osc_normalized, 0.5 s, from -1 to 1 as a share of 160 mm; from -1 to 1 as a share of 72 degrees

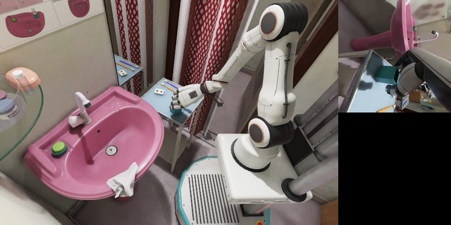R 340 -388 765, 34 -52 -79, 83 55 0, 49, tips 21 18 177, 22 115 178, 9 62 105, -14 57 94, -30 55 84. Base. Camera 478 379 1572, -8 -65 -75, -100 4 7

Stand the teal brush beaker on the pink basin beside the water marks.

[0.005, 0.002, -0.001, 0.000, 0.000, 0.000, 0.42, -0.002, 0.047, 0.000, 0.000, -0.034, 0.000, 0.000, 0.000, 0.000, 0.000, 0.000, 0.000, 0.000, 0.000, 0.000, 0.000, 0.000, 0.000]
